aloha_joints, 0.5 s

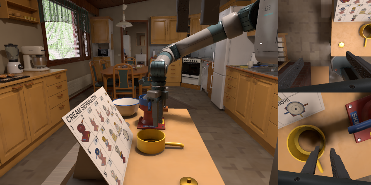R joints 63 33 -89 104 -115 82 -71, 540 -139 100, 0 0 -100, -61 -80 0, 32. L joints 105 54 -84 107 -76 105 -125, 554 321 494, 0 0 -100, 0 -100 0, 128. Torso joints 813. Base. Camera 674 667 449, -6 -97 -24, -100 6 -1
[1.824, 0.945, -1.458, 1.867, -1.331, 1.828, -2.179, 1.00, 1.101, 0.581, -1.551, 1.815, -2.013, 1.433, -1.231, 0.25, 0.813, 0.000, 0.000, 0.000]

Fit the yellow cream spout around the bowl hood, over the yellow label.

[1.824, 0.944, -1.458, 1.868, -1.331, 1.828, -2.179, 1.00, 1.036, 0.554, -1.583, 1.725, -2.081, 1.358, -1.261, 0.25, 0.813, 0.000, 0.000, 0.000]
